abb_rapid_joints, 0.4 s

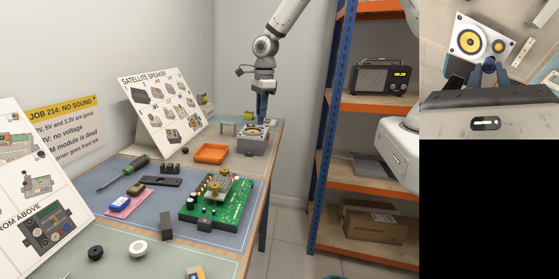R joints 17 31 114 1 34 -47, 522 -135 128, 1 1 -100, 50 -86 0, 27. Torso joints 592. Base. Camera 397 748 357, 32 -88 -35, -94 -34 -1
MoveAbsJ [16.5,31.2,114.2,1.0,34.3,-47.4], vmax, fine, tool0;
g_MoveTo 26.8;
Set_torso [591.8];
Set_base [0.0,0.0,0.0];

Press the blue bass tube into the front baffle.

MoveAbsJ [17.3,32.2,114.5,0.5,33.0,-47.9], vmax, fine, tool0;
g_MoveTo 14.3;
Set_base [0.2,0.0,0.0];
